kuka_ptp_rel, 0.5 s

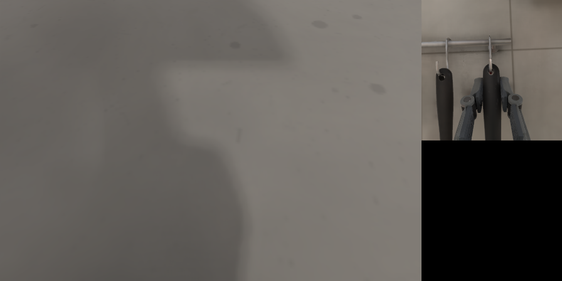R joints -54 33 62 -119 -56 -77, 519 428 542, 89 0 45, 0 -100 0, 24. Torso joints 567. Base. Camera 265 15 945, 49 11 -86, 22 -98 0

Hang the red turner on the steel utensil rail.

PTP_REL {A1 2.13, A2 4.47, A3 -13.94, A4 -14.49, A5 -7.29, A6 14.65}
GRIP(0.0)
